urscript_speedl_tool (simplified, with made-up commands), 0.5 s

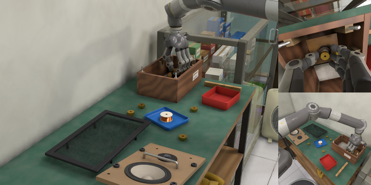R 173 606 1629, 4 100 -3, 71 -5 -71, 34, tips 0 -30 176, 30 27 178, 0 27 178, -30 27 178. Base. Camera 683, 0 41 91, 100 1 0

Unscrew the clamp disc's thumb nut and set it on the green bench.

speedl(in_tool([0.001, 0.000, 0.002, 0.00, 0.00, 0.00]), a=5)
rq_move(217)
set_thumb([0.000, 0.018, 0.000])
set_index([0.000, -0.015, 0.000])
set_middle([0.000, -0.004, -0.002])
set_ring([0.000, -0.015, 0.000])
set_base([0.000, 0.000, 0.000])
